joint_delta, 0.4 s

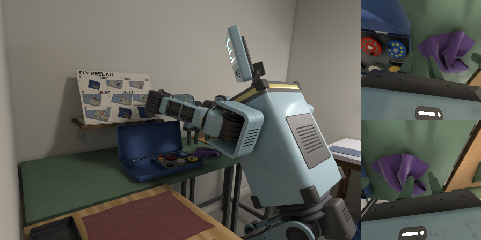R joints 130 25 -96 105 -83 86 -124, 473 -74 83, -1 0 -100, 39 -92 0, 38. L joints 135 28 -101 112 99 -81 75, 448 83 87, 0 0 -100, -13 -99 0, 38. Torso joints 338. Base. Camera -409 909 432, 75 -64 -18, -64 -77 5

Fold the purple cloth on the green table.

R501500500502499500502500 L494486501488498501500500 B500500500
